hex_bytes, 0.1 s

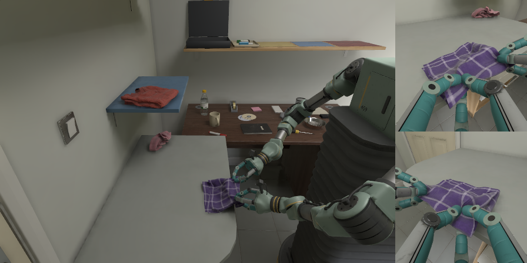R 169 707 822, -80 33 -50, -32 47 82, 2, tips 0 -7 149, 7 6 148, -9 6 148. L 162 710 710, -76 33 56, 38 -47 80, 3, tips 0 8 148, 6 -4 148, -12 -6 149. Base. Camera 1543, -1 48 88, 100 2 0

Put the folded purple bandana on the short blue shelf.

8A57BC7EA7EC7A97F5EDD80080080080080080080080080089E8377DF8407B87F7F09800800800800800800800800800800800800
